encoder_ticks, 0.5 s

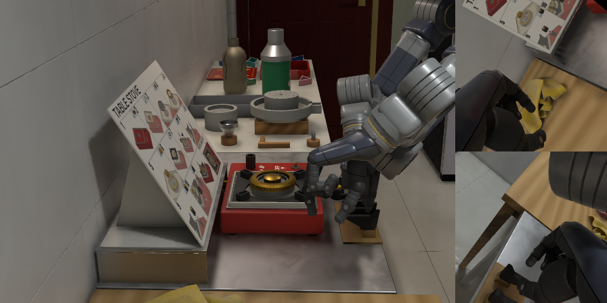R joints -33 47 -41 72 42 -70 -17, 315 288 83, 0 5 -100, -2 100 5, 9, tips 15 30 124, 15 63 125, 6 44 75, -10 40 66, -21 39 60. L joints 37 59 42 80 8 -115 -90, 419 581 202, 18 19 -96, -91 39 -9, 15, tips 15 -25 124, 15 -68 126, 7 -43 74, -10 -40 66, -21 -39 60. Torso joints 553. Base. Camera 486 1432 605, 9 -94 -34, -100 -8 -3
1675,2577,1582,2869,2521,1252,1851,9,15,30,124,15,63,125,6,44,75,-10,40,66,-21,39,60,2473,2716,2525,2954,2143,735,1023,15,15,-25,124,15,-68,126,7,-43,74,-10,-40,66,-21,-39,60,553,0,0,2048

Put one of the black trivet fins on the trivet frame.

1678,2573,1582,2874,2519,1252,1851,10,15,29,124,15,64,125,6,44,74,-10,40,66,-21,39,60,2473,2716,2525,2953,2143,735,1023,16,15,-25,124,15,-68,126,7,-43,74,-10,-40,65,-21,-39,60,553,0,0,2048
